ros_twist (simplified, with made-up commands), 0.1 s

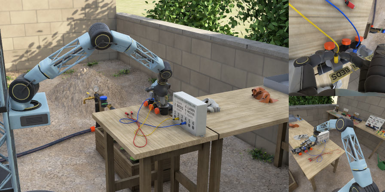R 862 96 90, 1 46 -89, -7 89 45, 17, tips 0 -21 158, 30 121 160, 0 19 160, -30 122 159. Camera 84 -1986 883, 30 90 -32, 95 -32 0

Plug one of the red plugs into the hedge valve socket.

twist: {linear: {x: -0.012, y: 0.004, z: 0.076}, angular: {x: -0.04, y: 0.02, z: 0.09}}
gripper: {position: 0.019}
thumb: {thumb_x: 0.000, thumb_y: -0.009, thumb_z: -0.003}
index: {index_x: 0.000, index_y: 0.000, index_z: 0.000}
middle: {middle_x: 0.000, middle_y: 0.000, middle_z: 0.000}
ring: {ring_x: 0.000, ring_y: 0.000, ring_z: 0.000}
